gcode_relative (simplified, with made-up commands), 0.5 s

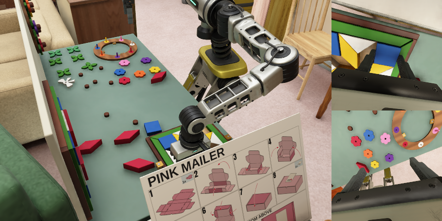R 359 -180 251, 0 0 -100, 0 -100 0, 110. L 305 566 39, -1 0 -100, 98 20 -1, 55. Base. Camera 516 1053 731, -20 -73 -65, -96 26 0

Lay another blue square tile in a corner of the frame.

T2 G91 G1 X-0.6 Y0.1 Z-3.4 A0.0 B0.0 C0.0 S69.9
